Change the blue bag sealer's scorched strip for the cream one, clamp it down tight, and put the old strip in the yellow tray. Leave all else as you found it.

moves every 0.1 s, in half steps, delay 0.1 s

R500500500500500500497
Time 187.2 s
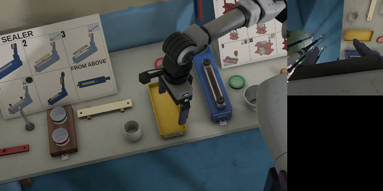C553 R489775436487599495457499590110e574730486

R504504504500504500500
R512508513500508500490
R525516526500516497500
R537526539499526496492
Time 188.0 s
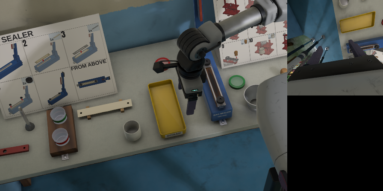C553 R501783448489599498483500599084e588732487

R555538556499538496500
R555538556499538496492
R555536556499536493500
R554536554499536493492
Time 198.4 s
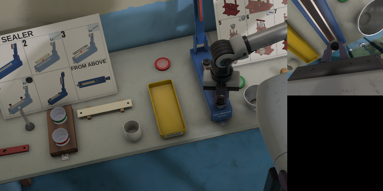C553 R528824475500600499600500510023e616746484

R500500500501384501500
R500500500501382501500
R500500500501382501500
R500500500501384501500e503512500
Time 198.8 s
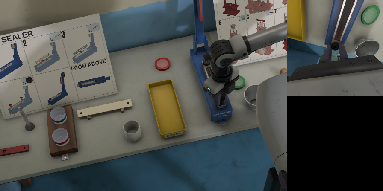C553 R528824475500600499567500574023e616746484

R500500500501384501500
R500500500501384501500
R500500500501384501500
R500500500503384500500
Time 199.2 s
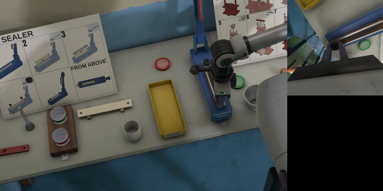C553 R528824475500600500491500600023e617748484

R500500500503384500500
R500500500501384499500
R500500500501384499500e501510501
R500500500501384501500
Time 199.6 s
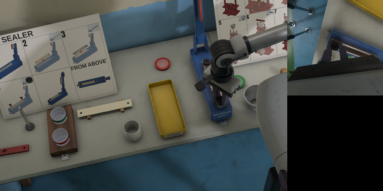C553 R528824475500600500420500560023e617748484

R500500500501384501500
R500500500501382501500
R500500500501384501500
R500500500501384501500
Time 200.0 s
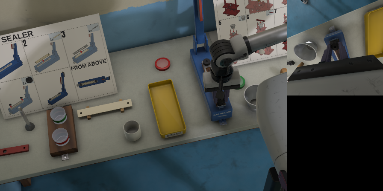C553 R528824475500600500404500471023e617749484

R500500500501384501500
R500500500501384501500
R500500500500384500500
R500500500501390499510
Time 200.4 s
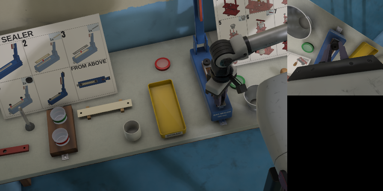C553 R528824475500600500457500410023e617749484

R500500500501430501509
R500500500500472500500
hold
R500500500501508499500
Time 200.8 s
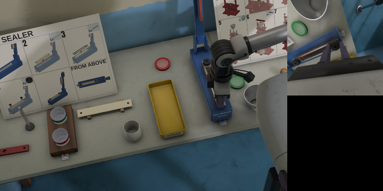C553 R528824475500600500497500400033e617749484

R500500500500548500500e503506500
R500500500500588500500
R501500501500612500500
R500500500500616500500
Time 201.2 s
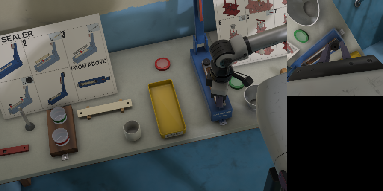C553 R528824475500600500467500406032e617750484

R500500500499616501500
R500500500499616501500
R500500500500616500500
R500500500500616500500e500500500
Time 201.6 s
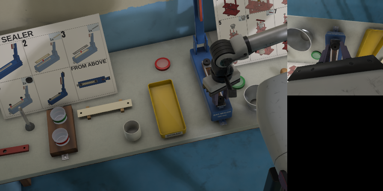C553 R528824475500600500408500461032e617749484

R500500500500616500500
R500500500500616500500
R500500500500616500500
R500500500500616500500
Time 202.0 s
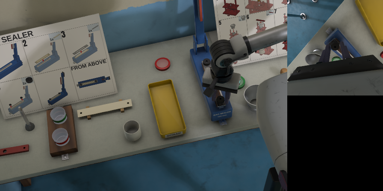C553 R528824475500600500414500551032e617748484

R500500500499616501500
R500500500499616501500e504500499
R500500500500616500500
R500500500500616500500
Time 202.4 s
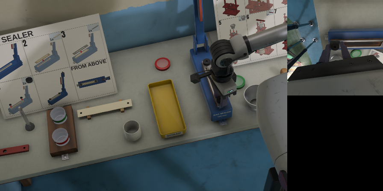C553 R528824475500600500470500595032e617747484

R500500500500616500500
R500500500500616500500e503498500
R500500500500616500500
R500500500500616500500
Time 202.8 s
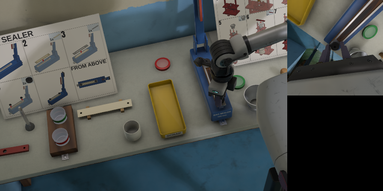C553 R528824475500600500551500586032e617746484

R500500500500616500500
R500500500500616500500
R500500500500616500500e500500500
R500500500500616500500
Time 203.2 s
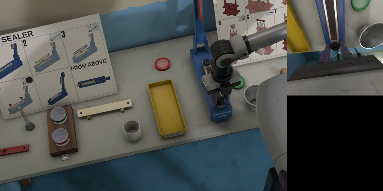C553 R528824475500600500598500520032e616745484

R500500500500616500500
R500500500500616500500
R500500500499616501500
R500500500499610501500
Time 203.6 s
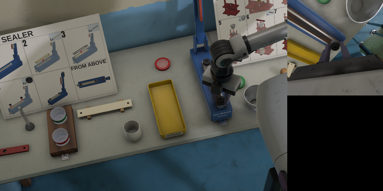C553 R528824475500600500574500433032e616744484

R500500500500570500500
R500500500500528500500
hold
R500500500500500500468
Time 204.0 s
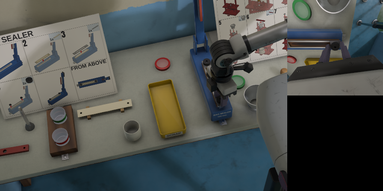C553 R528824475500600500541500409032e616743484

hold
hold
hold
hold
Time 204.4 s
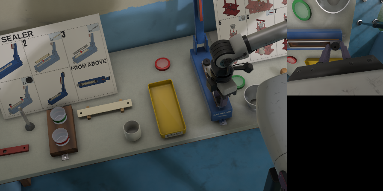C553 R528824475500600500541500409027e616743484

hold
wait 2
R500500500500454500500
R500500500500408500500
R500500500501386499500
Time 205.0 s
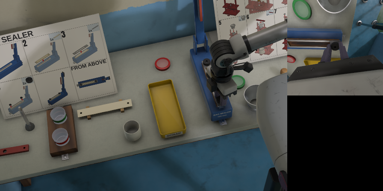C553 R528824475500600500551500414025e616743484

R500500500501384499500e500514503
R500500500500382500500
R500500500500384500500
R500500500500384500500
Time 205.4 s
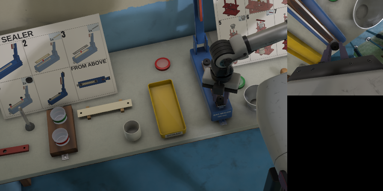C553 R528824475500600500598500479025e616746484

R500500500500384500500
R500500500501384501500
R500500500501384501500
R500500500500384500500
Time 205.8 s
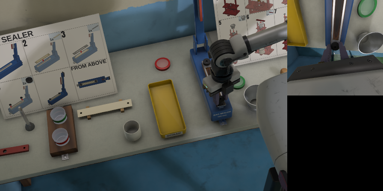C553 R528824475500600500575500566025e617746484

R500500500501384499500
R500500500501382499500
R500500500501382499500
R500500500503384500500
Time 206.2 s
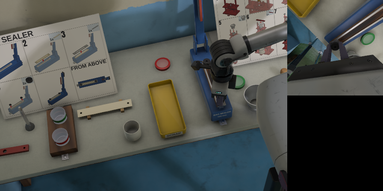C553 R528824475500600500511500599025e617747484

R500500500501384501500e504508499
R500500500503384500500
R500500500503384500500
R500500500500384500500
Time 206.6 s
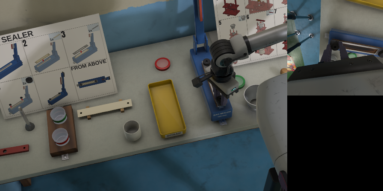C553 R528824475500600500434500575025e617748484

R500500500500384500500
R500500500501384501500
R500500500501384501500
R500500500501384501500
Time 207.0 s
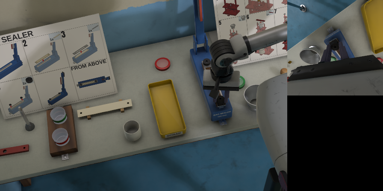C553 R528824475500600500400500502025e617748484

R500500500501384501500
R500500500500384500500e501512501
R500500500501382499500
R500500500501382501500
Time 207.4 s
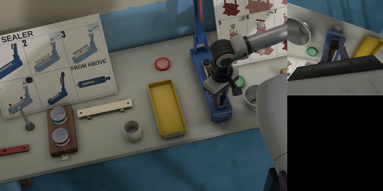C553 R528824475500600500431500427025e617749484

R500500500500392500510
R500500500501430499507
hold
hold
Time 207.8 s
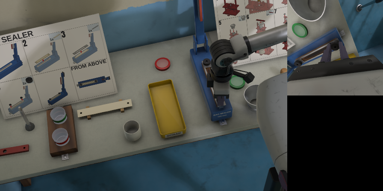C553 R528824475500600500497500400035e617750484

R500500500500508500500
R500500500500546500500
R500500500500588500500
R500500500500612500500
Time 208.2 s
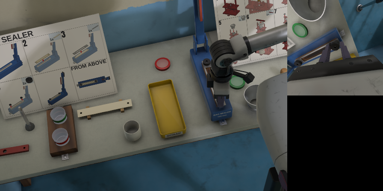C553 R528824475500600500476500403032e617749484

R500500500499616501500
R500500500499616501500
R500500500500616500500e503502500
R500500500500616500500
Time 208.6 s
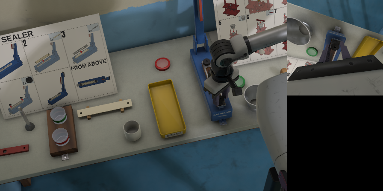C553 R528824475500600500418500443032e617749484

R500500500500616500500
R500500500500616500500
R500500500500616500500
R500500500499616501500
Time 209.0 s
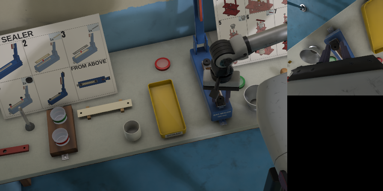C553 R528824475500600500403500522032e617748484

R500500500499616501500
R500500500500616500500
R500500500500616500500e500500500
R500500500500616500500
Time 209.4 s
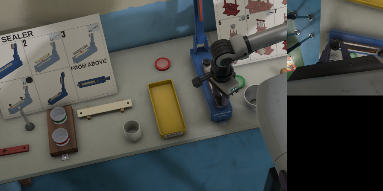C553 R528824475500600500460500592032e617747484

R500500500500616500500
R500500500500616500500
R500500500500616500500
R500500500500616500500
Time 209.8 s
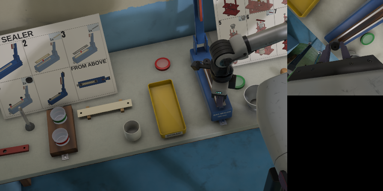C553 R528824475500600500532500595032e616747484

R500500500500616500500e503498500
R500500500501616501500
R500500500501616501500
R500500500499616501500
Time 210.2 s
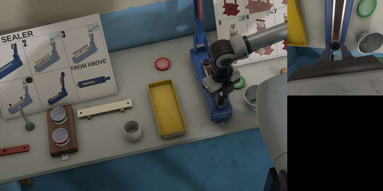C553 R528824475500600500591500540032e616746484

R500500500499616501500
R500500500500618500500
R500500500500616500500
R500500500499616501500e500502500
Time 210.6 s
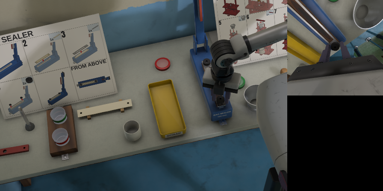C553 R528824475500600500591500459032e616744484

R500500500499608501500
R500500500500570500500
R500500500500528500500
hold
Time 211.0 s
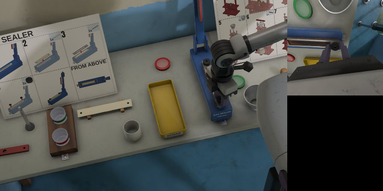C553 R528824475500600500541500409032e616744484

R500500500500500500468
hold
hold
hold
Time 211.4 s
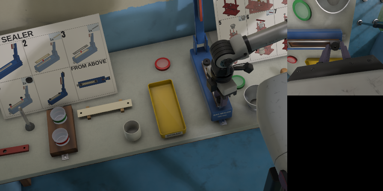C553 R528824475500600500541500409032e616744484

hold
hold
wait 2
R500500500500454500500
R500500500500406500500
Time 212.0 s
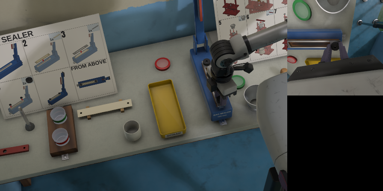C553 R528824475500600500543500410024e616744484

R500500500500384500500
R500500500501384499500
R500500500501384499500
R500500500501384499500
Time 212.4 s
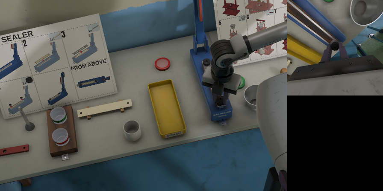C553 R528824475500600500598500479024e616745484

R500500500501384499500e501512501
R500500500501384499500
R500500500501384499500
R500500500501384499500
